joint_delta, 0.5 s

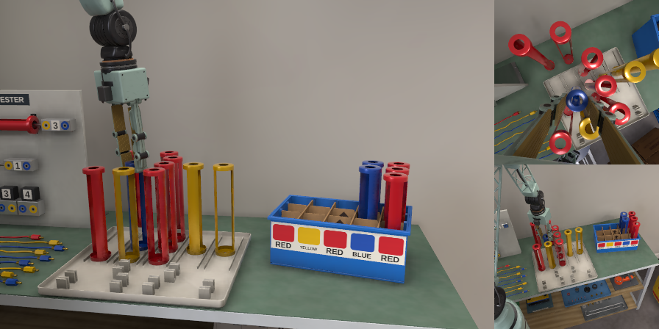R joints -26 31 125 -1 18 4, 605 276 1054, 9 4 -100, 38 -92 0, 53. Torso joints 239. Base. Camera 374 -948 1311, 41 89 -22, 91 -42 -1

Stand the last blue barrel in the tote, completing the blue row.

R500431470503599497494 B500500500
